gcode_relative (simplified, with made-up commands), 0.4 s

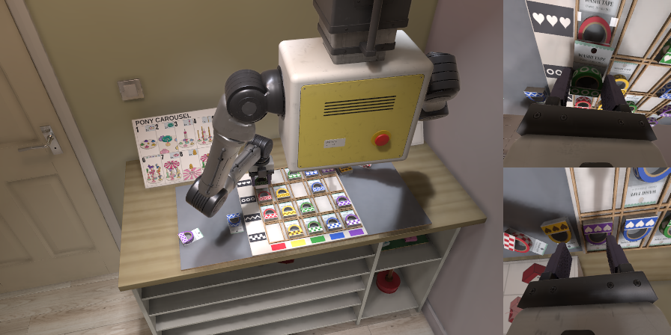R 390 -121 83, 0 0 -100, -15 99 0, 58. L 314 183 83, 0 1 -100, 2 -100 -1, 50. Base. Camera -792 287 1183, 73 -5 -68, -11 -99 -5

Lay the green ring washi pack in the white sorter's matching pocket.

T1 G91 G1 X2.1 Y-39.5 Z-17.9 A0.0 B0.0 C2.1 S58.0
T2 G91 G1 X-19.6 Y-106.8 Z-13.0 A-0.2 B0.2 C2.3 S50.0
